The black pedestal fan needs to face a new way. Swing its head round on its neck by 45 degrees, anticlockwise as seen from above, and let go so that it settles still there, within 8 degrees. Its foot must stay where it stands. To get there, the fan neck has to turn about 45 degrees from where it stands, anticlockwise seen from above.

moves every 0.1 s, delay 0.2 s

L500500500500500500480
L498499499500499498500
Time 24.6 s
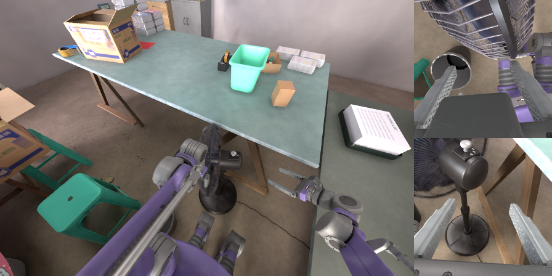C553 R578655316447551567579501562080e552559226 L488655309500600500586500449080e445556223

L495499498500496495460
L491499498501494491500
L488500500501492487463
L487501503501491485500
L487503506501490485471
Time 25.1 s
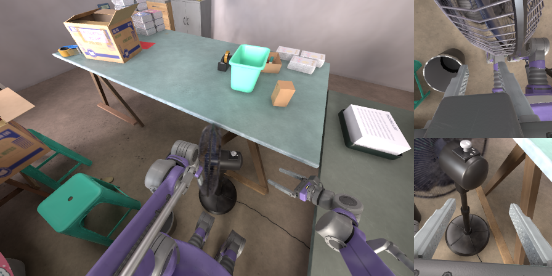C553 R578655316447551567579501562080e552559226 L486655309510600501589492454036e447558217

L488505509500490486500
L489507511500491486500
L491508513501491485500
L492509514501490485500
L494510514501490486500
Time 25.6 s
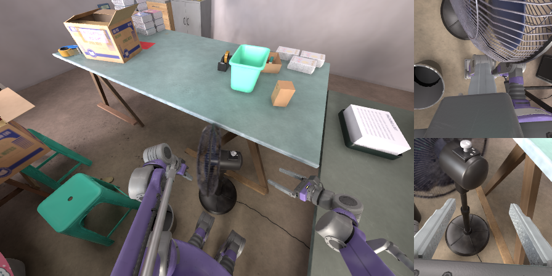C553 R578655316447551567579501562080e552559226 L479657313536593506590467470000e464559213

L496510514501491486500
L499511513501491486500
L501511512500490485500
L503510510500491486500
L505508507501493488500
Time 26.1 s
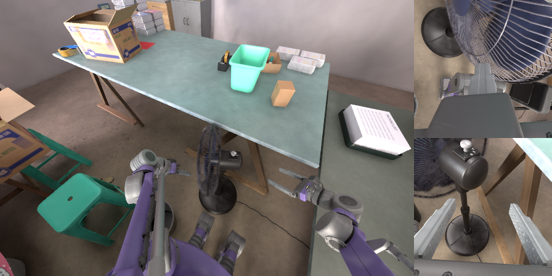C553 R578655316447551567579501562080e552559226 L477663320558580516581444485000e472555232

L505506504501494491500
L505504502500495494500
L503502501500497496500
hold
L500500501
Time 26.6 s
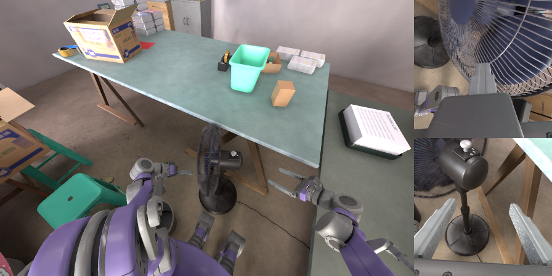C553 R578655316447551567579501562080e552559226 L480666323569568524571430493000e468554249

hold
hold
hold
L505500495499501500500
L510499490499503500500
L513499487500503500500
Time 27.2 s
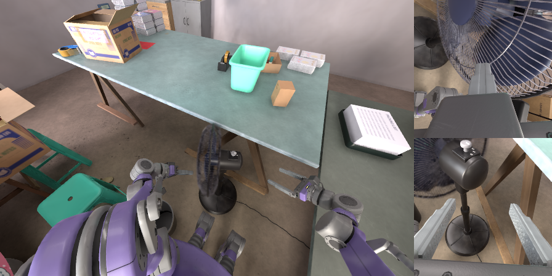C553 R578655316447551567579501562080e552559226 L480666323570567525571429494000e468554250

L514500486500503500500
L514500486500504500500
L514499485499504500500
L515499483499505500500
L518500481500506499500
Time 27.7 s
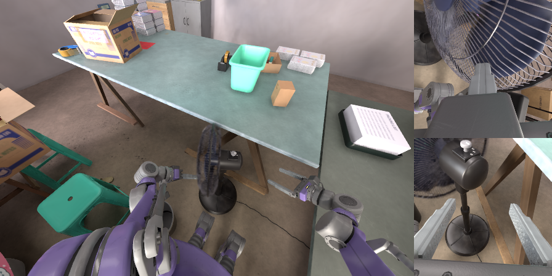C553 R578655316447551567579501562080e552559226 L486666317571568520570430490000e469554243

L521500481500506499500
L523500481499506500500
L525500482499507500500
L526500483499507499500
L527500485500507499500
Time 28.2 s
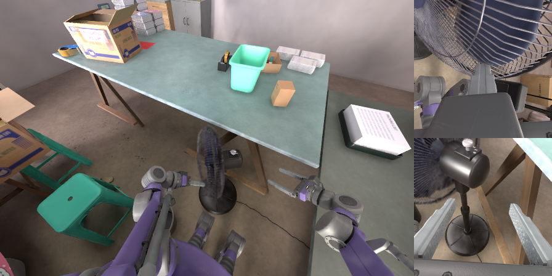C553 R578655316447551567579501562080e552559226 L496666307573568512569429484000e467554232

L528500487500507500500
L529500489499507500500
L529500491499506499500
L527500494499505499500
L523499496500505500500
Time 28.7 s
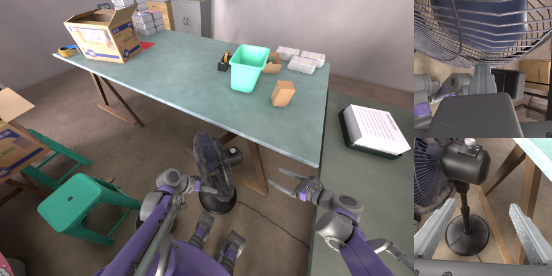C553 R578655316447551567579501562080e552559226 L511666300574568502566429476000e459554229

L519499497500504500500
L516500498500503500500
L512500500500503499500
L508500500
hold
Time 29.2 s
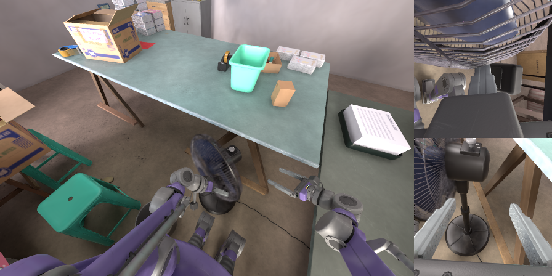C553 R578655316447551567579501562080e552559226 L523666297574568495564429471000e454553235

hold
hold
L494498498
L488496496
L480494492
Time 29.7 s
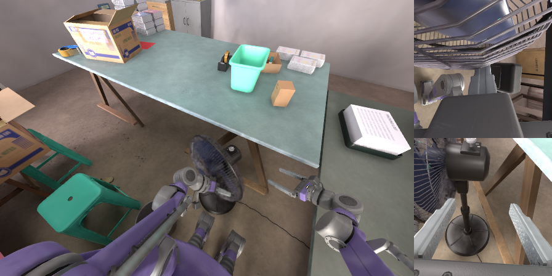C553 R578655316447551567579501562080e552559226 L525666297574567494563428470000e455553237

L476493490500500500540
L474492490
L476492490500500500540
L479493491500500501540
L482494492500501501540
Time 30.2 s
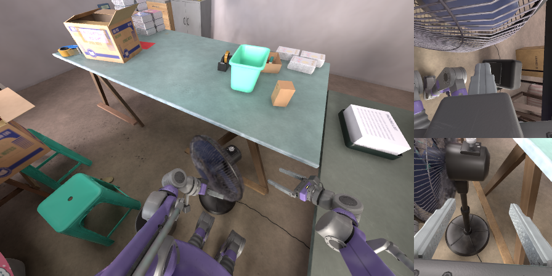C553 R578655316447551567579501562080e552559226 L514663293574567494563428470003e455556222

L486496495500500500540
L491498497499500500534
L496499498
L499499500500500500500
L500500500
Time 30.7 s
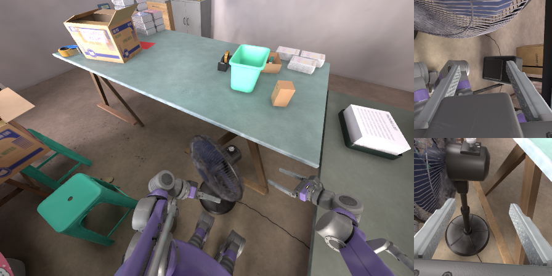C553 R578655316447551567579501562080e552559226 L506660290574567494563428470075e461560210

hold
hold
hold
hold
hold
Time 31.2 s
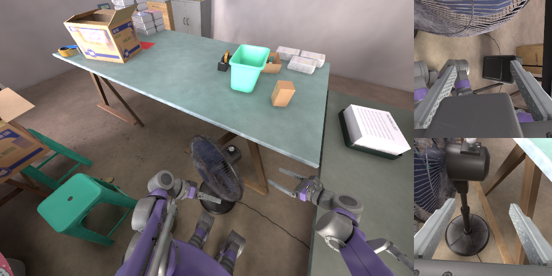C553 R578655316447551567579501562080e552559226 L505660289574567494563428470080e461561210

hold
hold
hold
hold
hold
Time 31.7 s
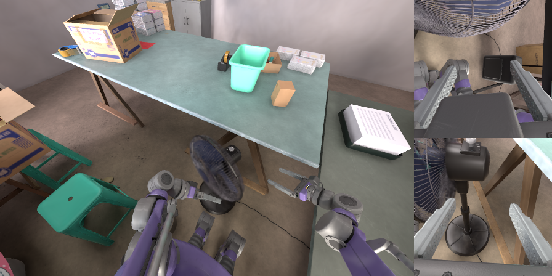C553 R578655316447551567579501562080e552559226 L505660289574567494563428470080e461561210

done
